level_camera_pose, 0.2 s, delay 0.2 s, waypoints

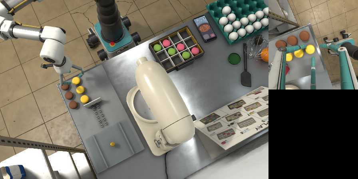R -353 1136 406, 0 100 0, 39 0 92, 57, tips 0 -35 200, 30 18 200, -30 17 199. Base. Camera 1189, -3 96 28, 100 3 0
R412784352500600500539500592057t500500500i500500500m500500500 B500500500

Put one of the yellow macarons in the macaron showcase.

R412786351500600500539500592057m499501500
